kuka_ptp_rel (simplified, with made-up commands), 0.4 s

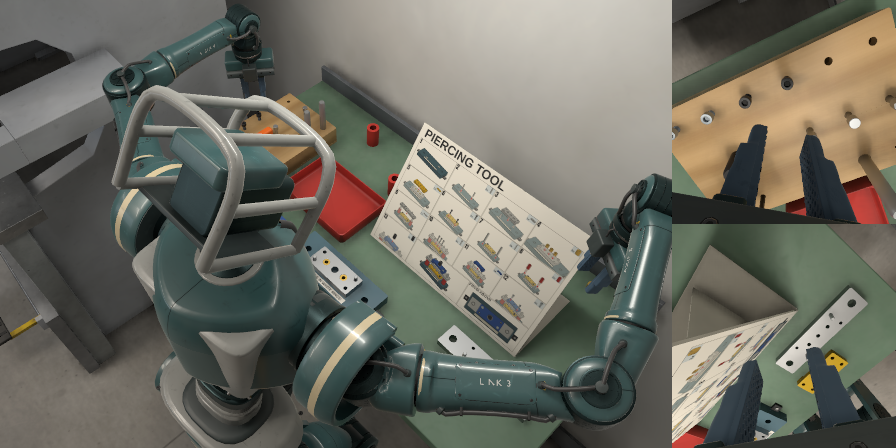R joints 107 62 -90 78 -74 110 -114, 461 -397 269, -14 14 -98, -71 -70 0, 35. L joints 93 65 -90 73 -89 93 -126, 497 482 158, 0 -1 -100, 73 -69 0, 27. Torso joints 418. Base. Camera -225 -448 1160, 44 41 -80, 66 -75 -2

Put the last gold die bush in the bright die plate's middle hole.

R: PTP_REL {A1 -3.97, A2 -3.82, A3 -0.69, A4 -12.75, A5 0.78, A6 -4.05, A7 6.49}
L: PTP_REL {A1 -3.50, A2 -2.76, A3 -2.64, A4 -7.61, A5 0.91, A6 -5.93, A7 -7.28}
SET_torso({t1 1.8})
